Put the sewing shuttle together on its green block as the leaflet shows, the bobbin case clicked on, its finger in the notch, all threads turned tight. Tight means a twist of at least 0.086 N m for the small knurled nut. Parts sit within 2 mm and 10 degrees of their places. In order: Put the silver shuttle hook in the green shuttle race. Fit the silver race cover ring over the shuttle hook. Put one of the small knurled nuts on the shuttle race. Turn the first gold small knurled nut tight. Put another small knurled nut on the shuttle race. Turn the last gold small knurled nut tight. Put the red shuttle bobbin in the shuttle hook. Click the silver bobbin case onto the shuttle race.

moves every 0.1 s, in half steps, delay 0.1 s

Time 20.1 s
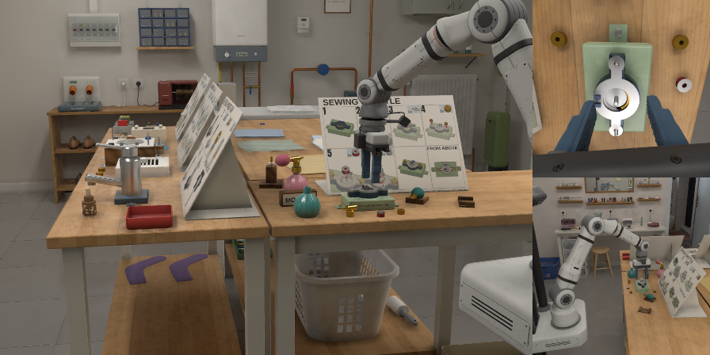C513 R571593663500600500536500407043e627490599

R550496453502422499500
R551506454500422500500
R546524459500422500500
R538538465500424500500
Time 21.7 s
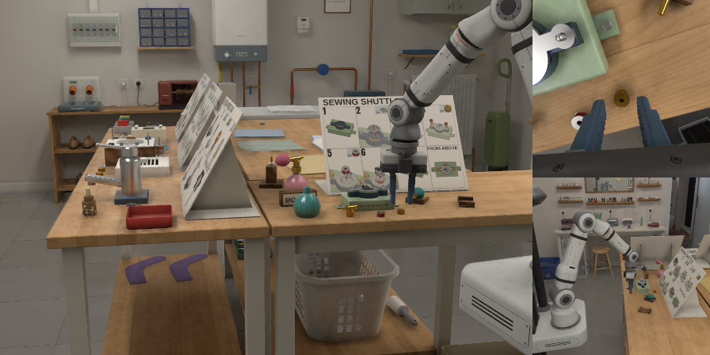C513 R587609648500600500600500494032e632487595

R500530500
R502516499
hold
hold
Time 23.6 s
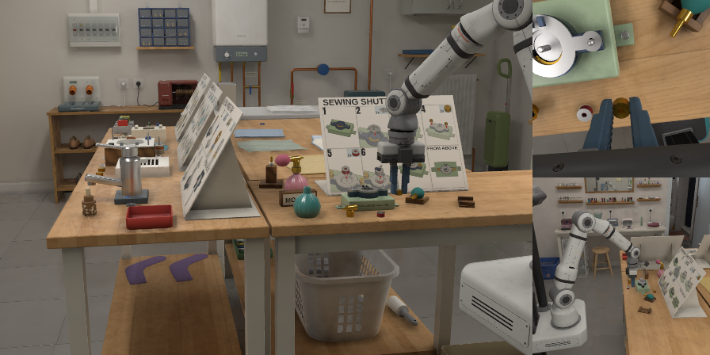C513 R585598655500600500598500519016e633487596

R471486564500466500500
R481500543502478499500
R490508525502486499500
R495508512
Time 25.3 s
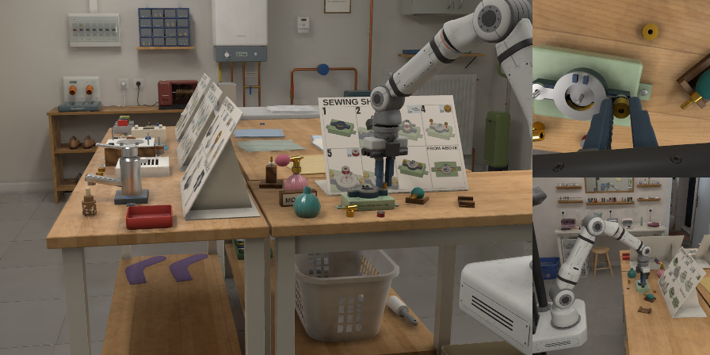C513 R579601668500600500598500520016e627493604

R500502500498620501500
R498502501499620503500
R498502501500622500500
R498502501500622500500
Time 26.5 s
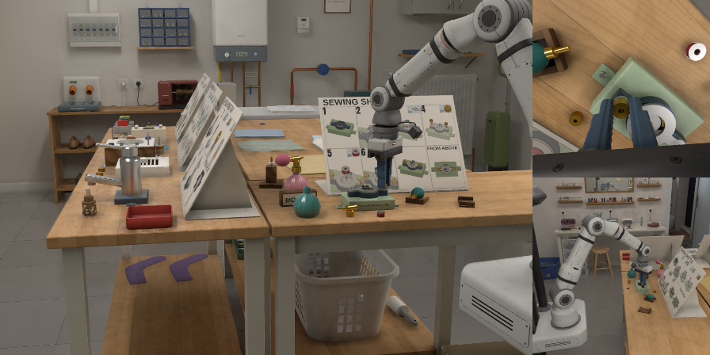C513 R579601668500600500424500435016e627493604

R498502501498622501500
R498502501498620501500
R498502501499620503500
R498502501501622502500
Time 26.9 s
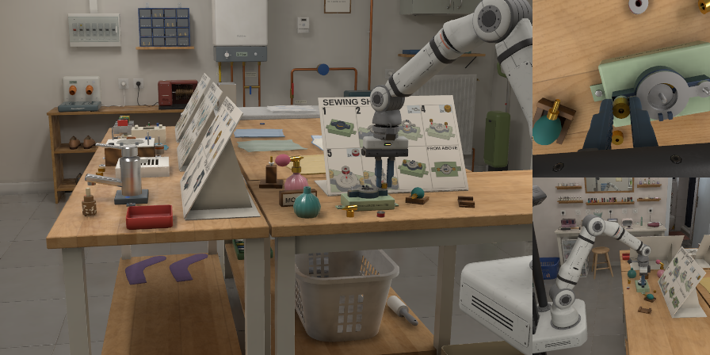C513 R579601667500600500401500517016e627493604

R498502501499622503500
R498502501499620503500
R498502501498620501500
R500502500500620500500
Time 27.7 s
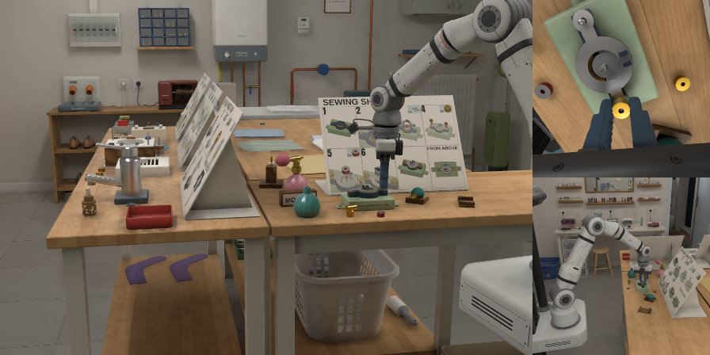C513 R579601668500600500535500594016e627493604

hold
R500498500500506500500
R500498500500492500500
R500500500500450500500
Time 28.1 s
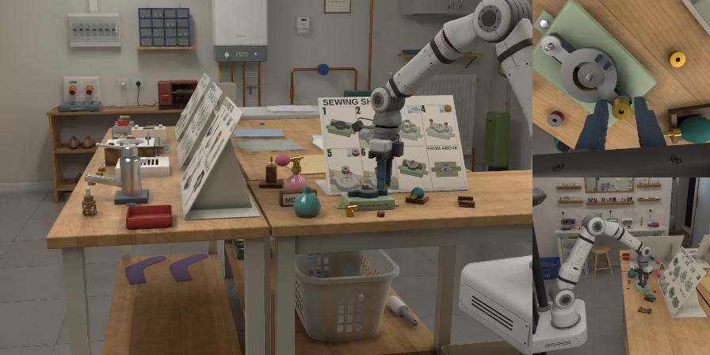C513 R579601668500600500554500584026e627493604

R500500500500406500500
R500498500500384500500
R500498500500378500500
R500500500502378499500
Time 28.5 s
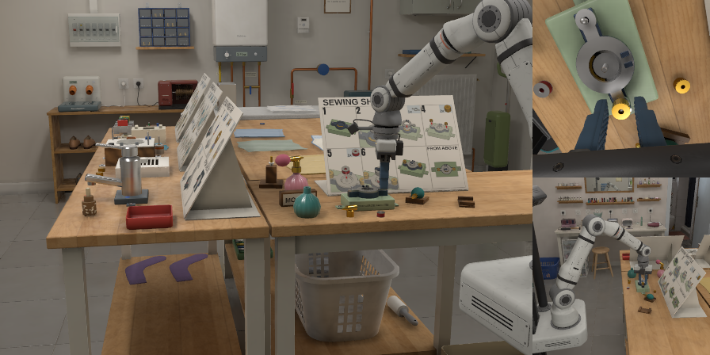C513 R579601668500600500501500600026e627493604

R500500500502378499500
R500500500502378499500
R500500500500378500500
R500500500500380500500
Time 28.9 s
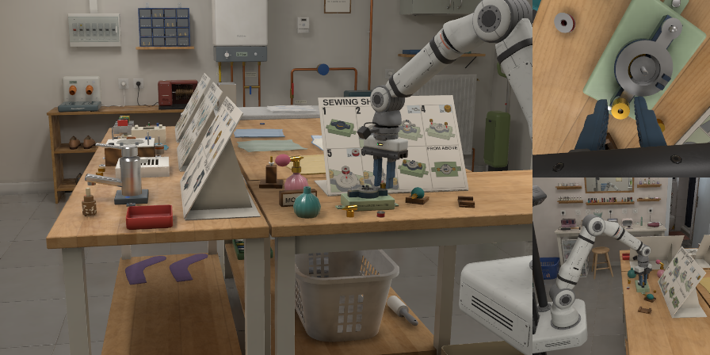C513 R579601668500600500415500553026e627493604

R500500500502380499500
R500500500502378499500
R500498500501378497500
R500500500502378499500
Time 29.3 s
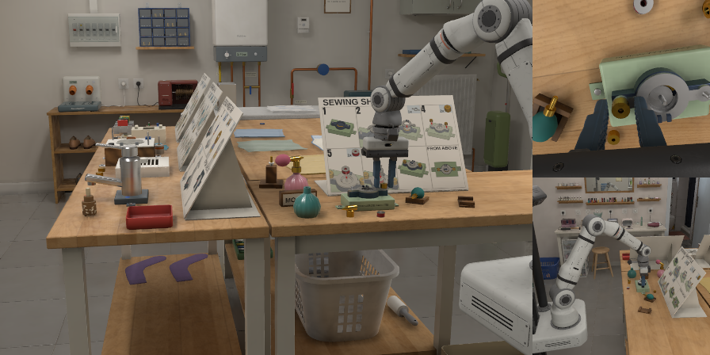C513 R579601668500600500405500467026e627493604

R500500500500378500500
R502500499500378500500
R500500500502380499500
R500500500502380499500
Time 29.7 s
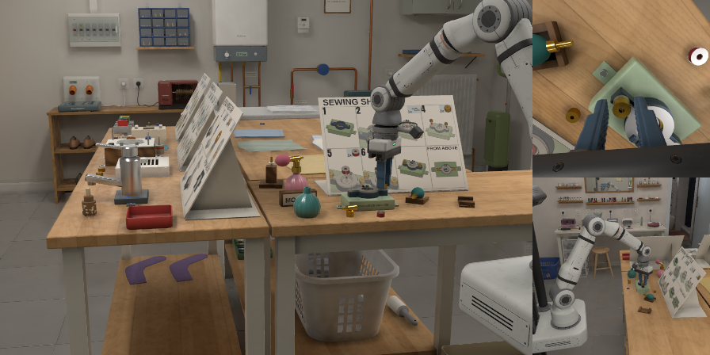C513 R579601668500600500466500406026e627493604

R500498500502378499500
R500500500502378499500
R502500499502386499473
R499500498500428500500
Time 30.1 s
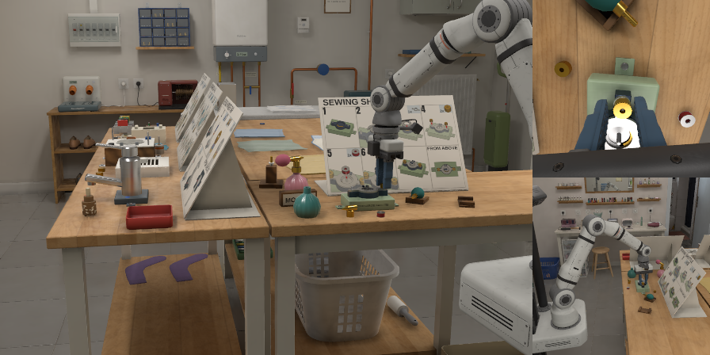C513 R579601668500600500543500410026e627493604

R500498500500474500500
hold
R500498500500508500500
R500498500500550500500
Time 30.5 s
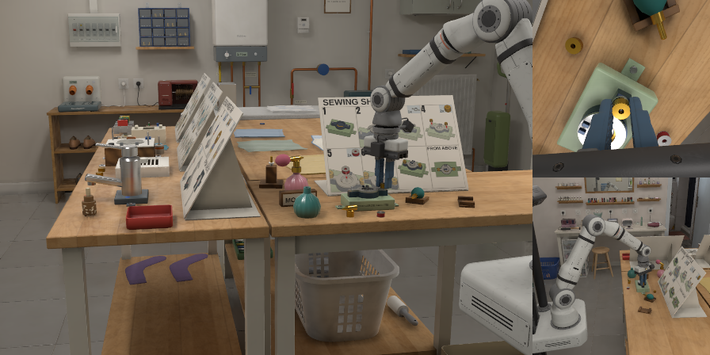C513 R579601668500600500569500427017e627493604

R500498500500596500500
R500498500500618500500
R500498500498620501500
R500498500498620501500
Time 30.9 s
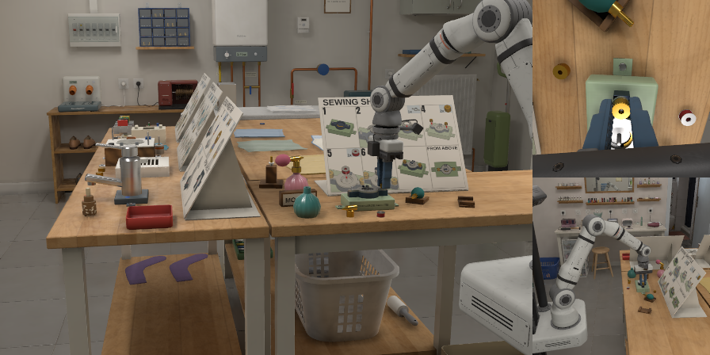C513 R579601668500600500507500400017e627493604

R500498500498622501500
R500498500498622501500
R500498500498622501500
R500498500498622501500
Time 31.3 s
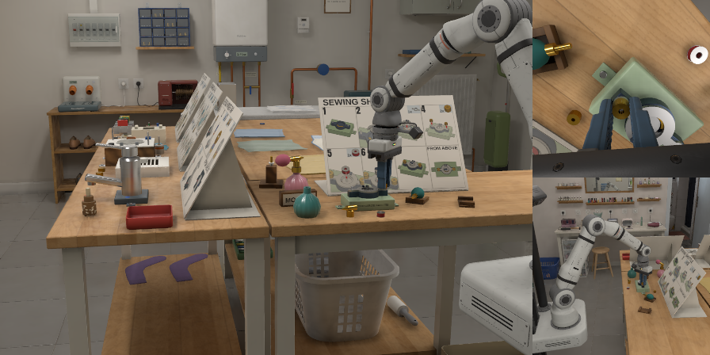C513 R579601668500600500427500432017e627493604

R500498500498622501500
R500498500501622502500
R500498500501620502500
R500498500499620503500
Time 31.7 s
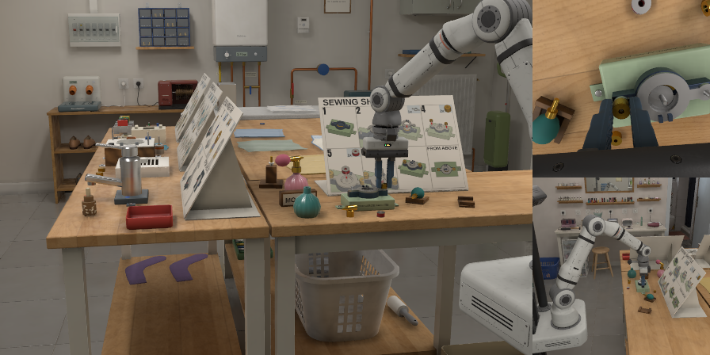C513 R579601668500600500401500515017e627493604

R500498500499622503500
R500498500499622503500
R500498500498622501500
R500498500498622501500
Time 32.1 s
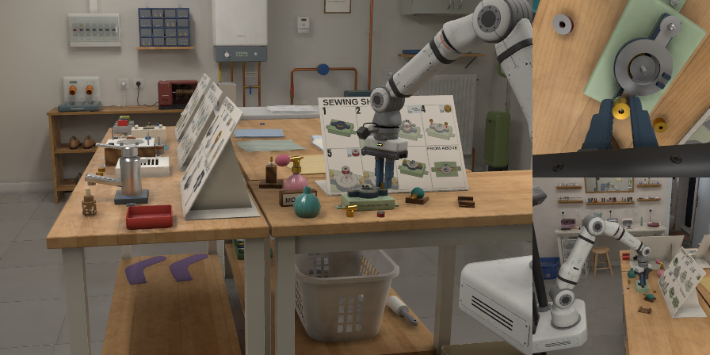C513 R579601668500600500440500580017e627493604

R500498500500622500500
R500498500500622500500
R500498500500612500510
R500498500500572500500
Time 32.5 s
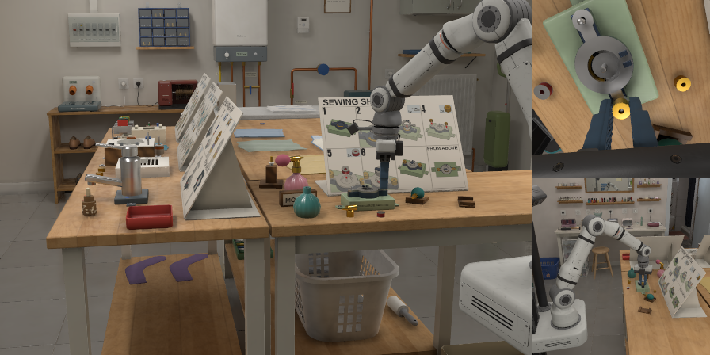C513 R579601668500600500536500593017e627493604

hold
hold
R500500500
hold
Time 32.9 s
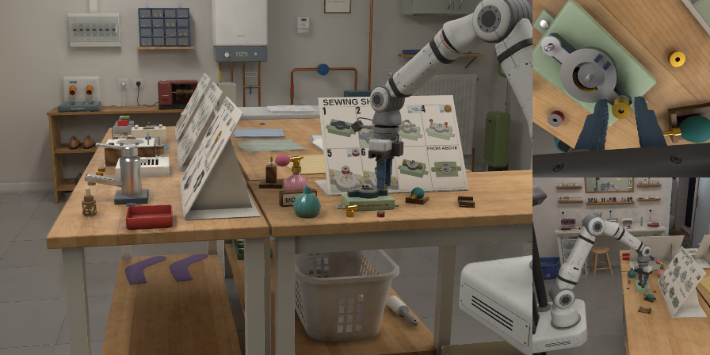C513 R579601668500600500554500584027e627493604

hold
R500500500500450500500
R500500500500402500500
R500500500500380500500
R500500500500378500500
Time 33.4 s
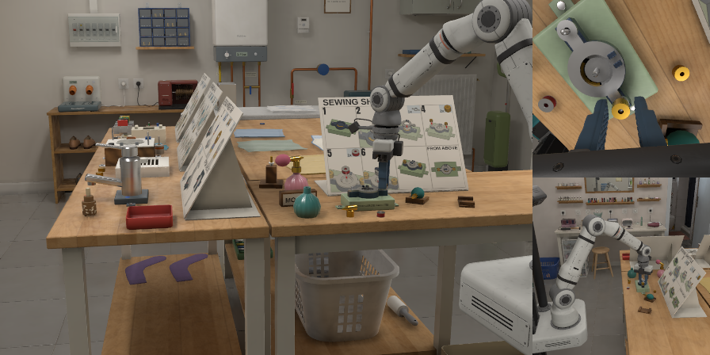C513 R579601668500600500512500599027e627493604

R500498500500378500500
R500498500502380499500
R500500500502380499500
R499500498500378500500
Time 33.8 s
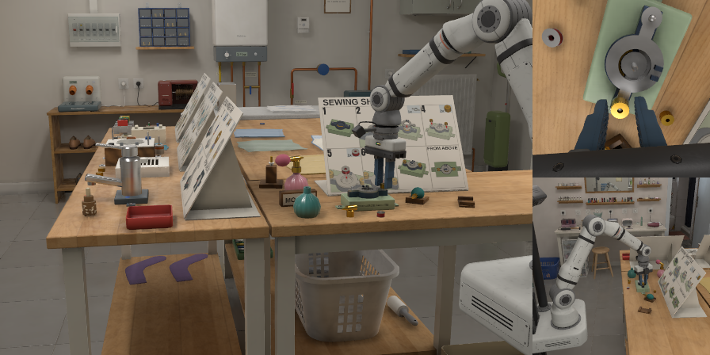C513 R579601668500600500430500571027e627493604

R500500500500378500500
R502500499500378500500
R502500499502378499500
R500498500502378499500
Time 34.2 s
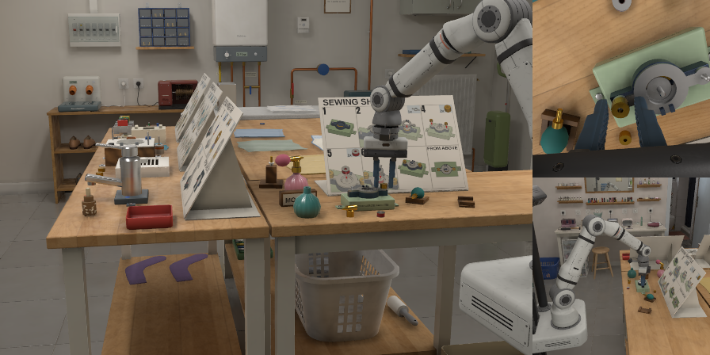C513 R579601668500600500401500489027e627493604

R500498500500378500500
R500500500500380500500
R500500500502380499500
R500500500502378499500
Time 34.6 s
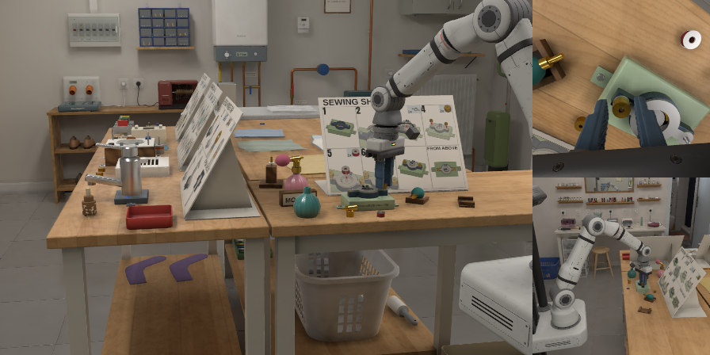C513 R579601668499600500437499422027e627493604

R500500500502378499500
R500500500502378499500
R499498498502378499500
R500498500502378499500
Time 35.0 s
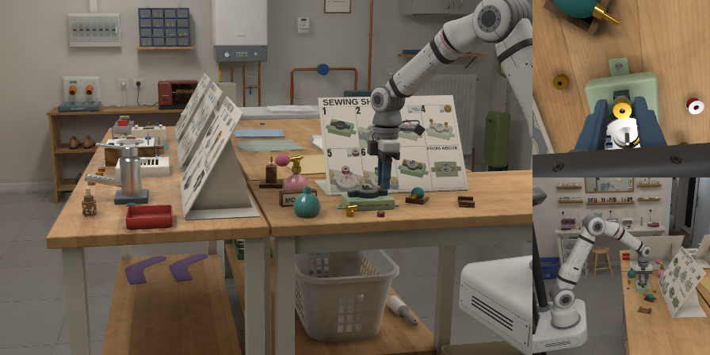C513 R579601668500600500532500405027e627493604

R500500500502380499500
R500500500500388500473
R502500499500428500500
R502500499500472500500
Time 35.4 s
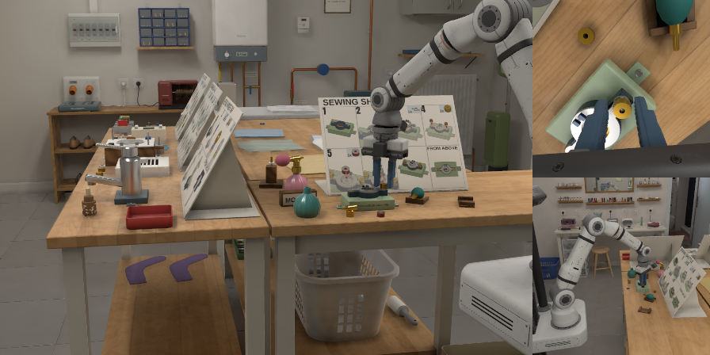C513 R579601668500600500589500454023e627493604

hold
R500500500500508500500
R500500500500550500500
R500500500500596500500
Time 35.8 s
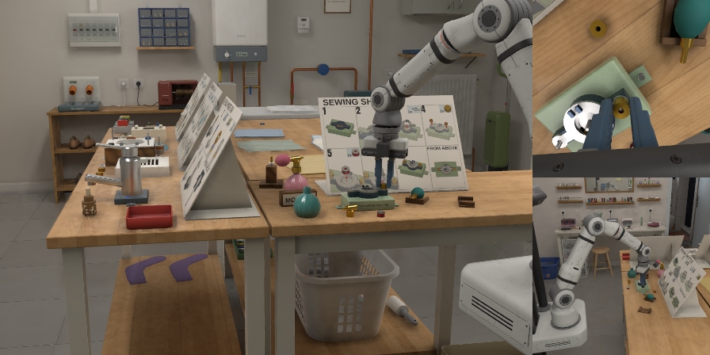C513 R579601668500600500591500459017e627493604

R500500500500618500500
R500500500498622501500
R500500500498622501500
R500500500498622501500
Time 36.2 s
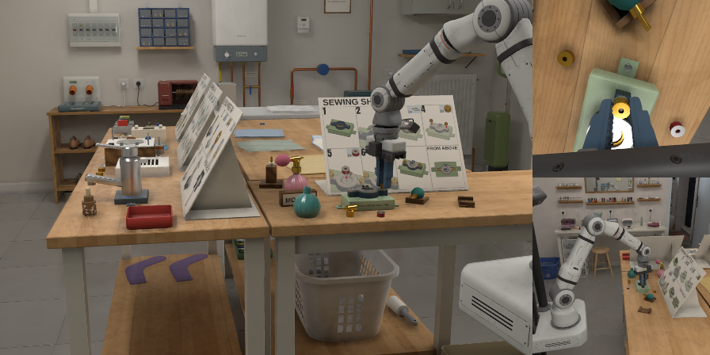C513 R579601668500600500529500404017e627493604

R500500500498620501500
R500500500498620501500
R500498500498622501500
R500498500498622501500
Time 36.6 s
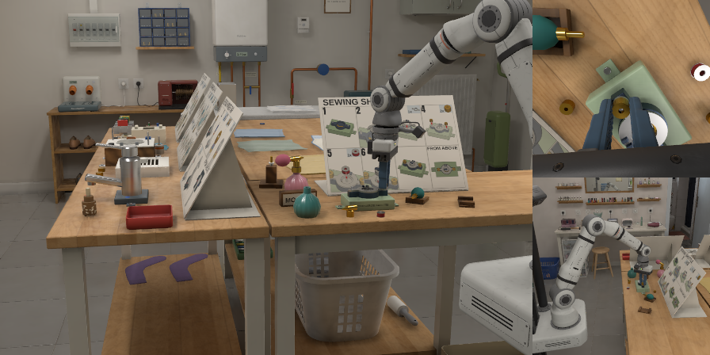C513 R579601668500600500444500417017e627493604

R500498500498622501500
R500498500498622501500
R500498500499622503500
R500498500499622503500
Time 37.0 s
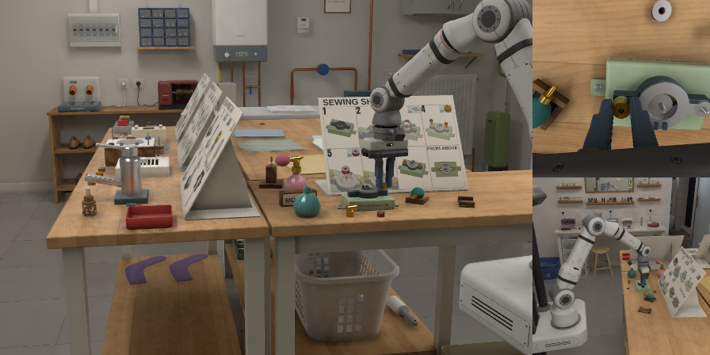C513 R579601668501600500400501492017e627493604

R500498500499622503500
R500498500500622500500
R500498500500620500500
R500498500501620502500
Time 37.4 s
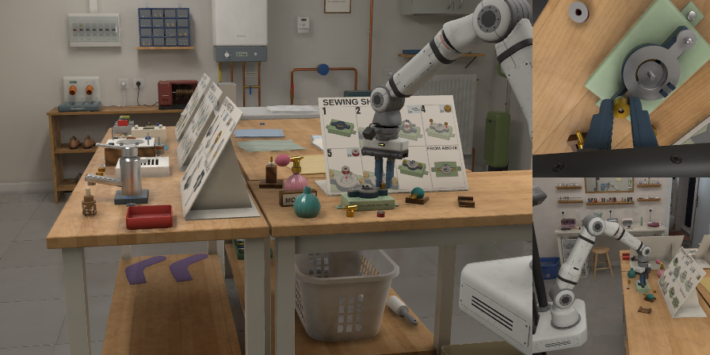C513 R579601668500600500432500573017e627493604

R498498501499622503500
R498498501499622503500
R498498501500622500500
R498498501500614500510
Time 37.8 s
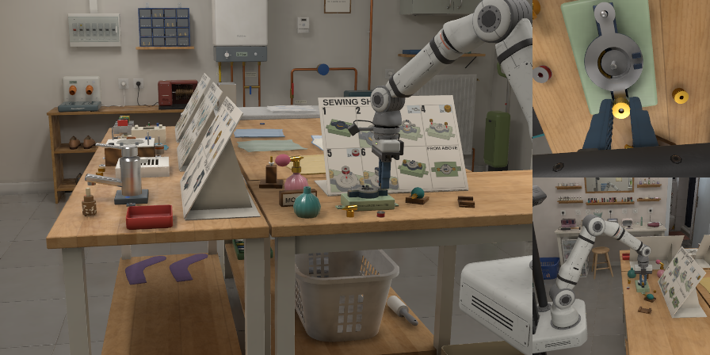C513 R579601668500600500514500599017e627493604

R498498501500572500500
hold
R500500500500504500500
R502500499500492500500
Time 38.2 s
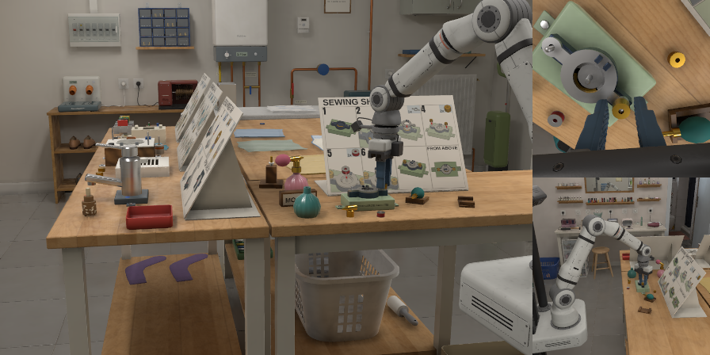C513 R579601668500600500555500584027e627493604

R502500499500450500500
R500500500500404500500
R500500500500382500500
R500500500500380500500
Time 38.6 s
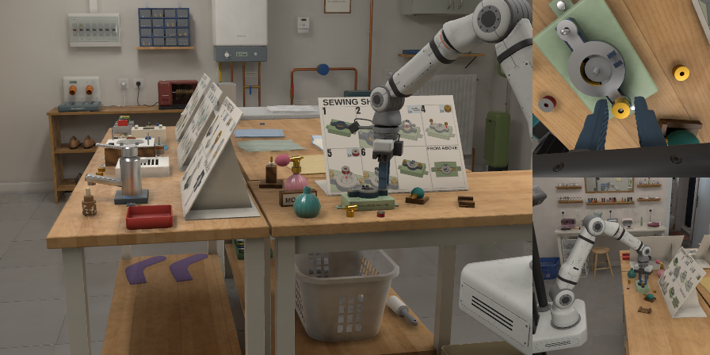C513 R579601668500600500511500599027e627493604

R500500500500380500500
R500500500502378499500
R500500500502378499500
R501498497500378500500
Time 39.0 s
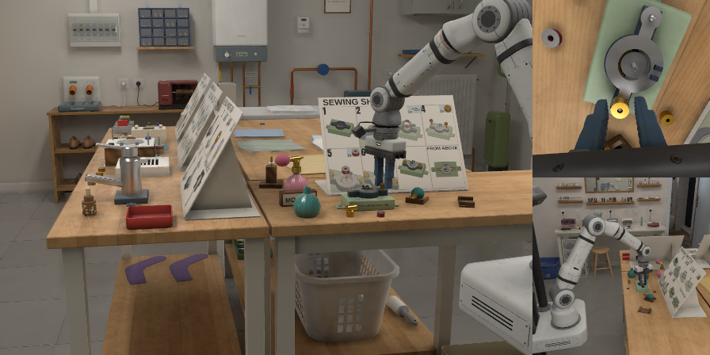C513 R579601668500600500430500571027e627493604

R502498499500378500500
R500500500500378500500
R500500500502378499500
R500500500502378499500
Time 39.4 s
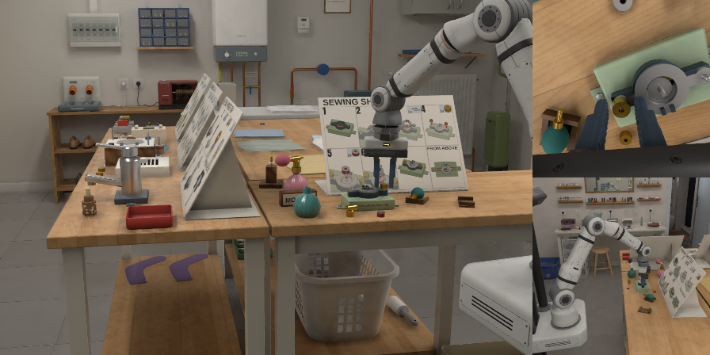C513 R579601668500600500400500500027e627493604

R500498500502380499500
R500500500500380500500
R500500500500378500500
R500500500502378499500
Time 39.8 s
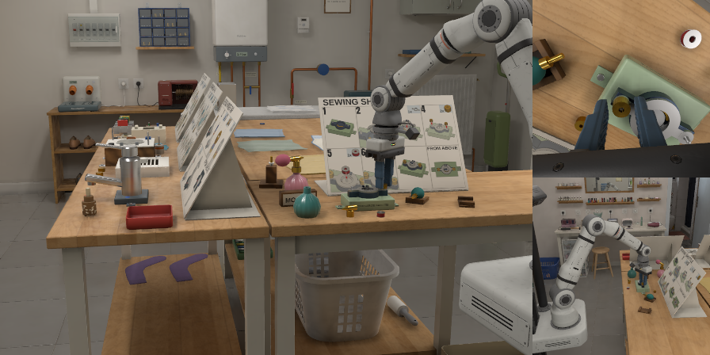C513 R579601668499600500446499416027e627493604

R500498500502378499500
R500500500502378499500
R500500500502378499500
R500500500502380499500
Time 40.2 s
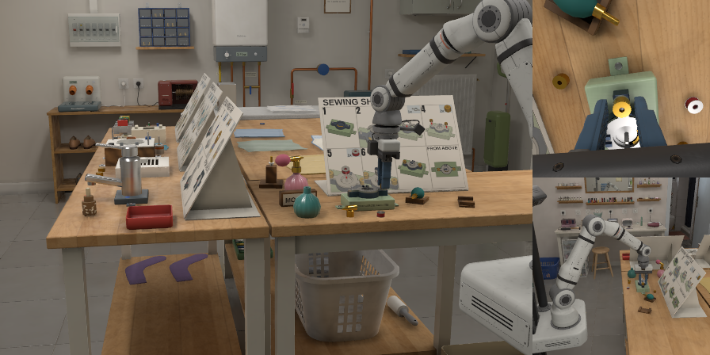C513 R579601668500600500533500405027e627493604

R499498498502380499500
R502500499502386499473
R502500499500428500500
R500500500500474500500
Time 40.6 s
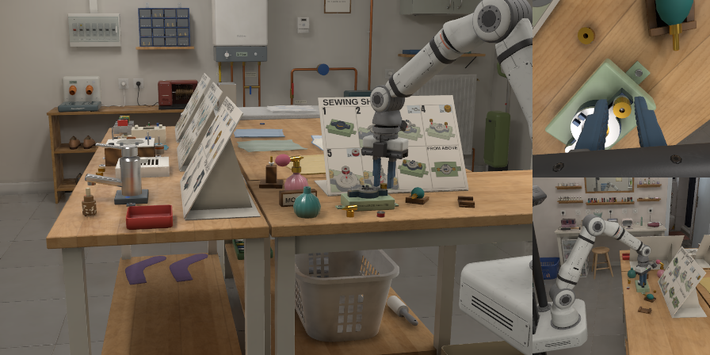C513 R579601668500600500592500460024e627493604

R500500500500496500500
hold
hold
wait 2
R500500500500550500500
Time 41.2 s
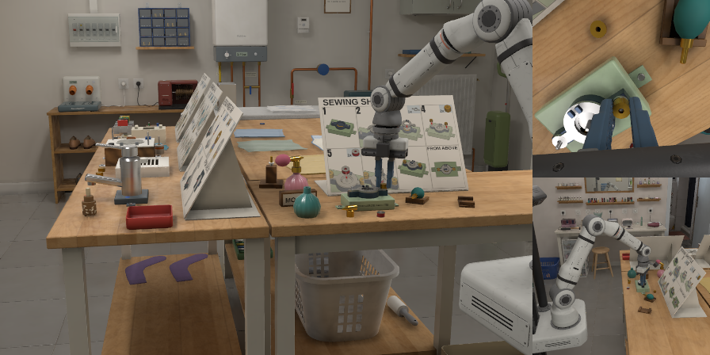C513 R579601668500600500594500465016e627493604

R500500500500600500500
R500500500498620501500
R498500501498620501500
R498500501498620501500
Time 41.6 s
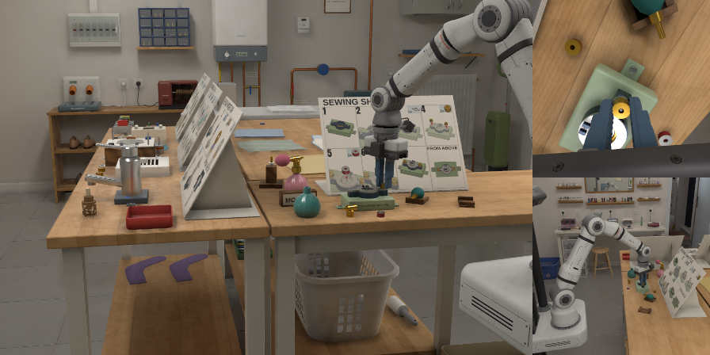C513 R579601668500600500550500413016e627493604

R498498501498622501500
R498498501498622501500
R498498501498622501500
R498498501500622500500
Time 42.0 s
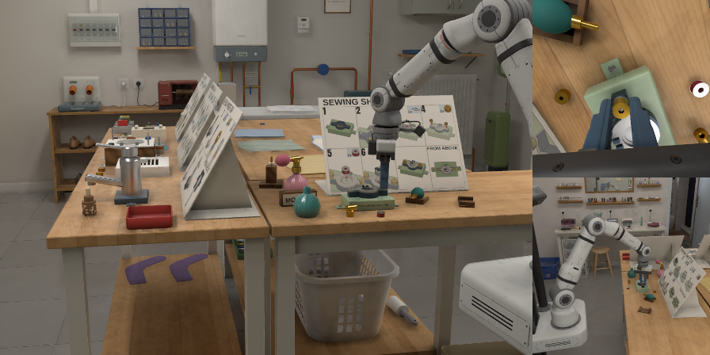C513 R579601668500600500464500407016e627493604

R498498501501622502500
R498498501499622503500
R498498501499620503500
R498498501498620501500
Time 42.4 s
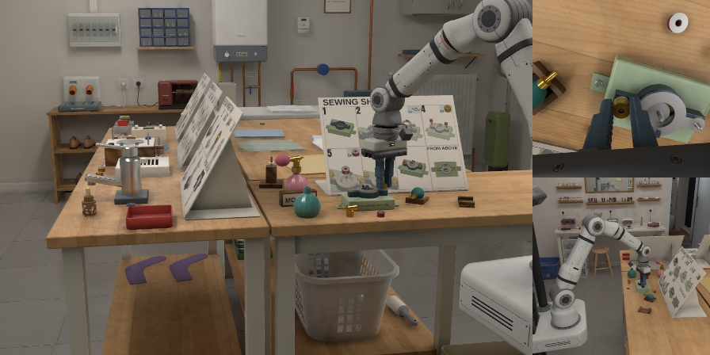C513 R579601667500600500404500471016e627493604

R498498501498622501500
R498498501501622502500
R498498501501622502500
R500498500501622502500
